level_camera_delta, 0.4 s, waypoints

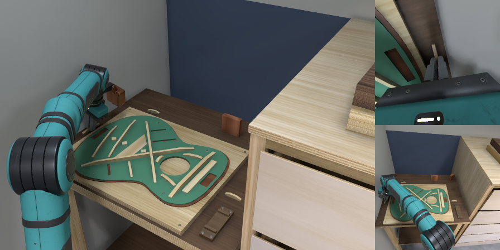R -366 828 1231, -22 96 16, -77 -28 58, 6. Camera 822, -1 56 83, 100 2 0

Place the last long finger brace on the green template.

R560450480493517497494
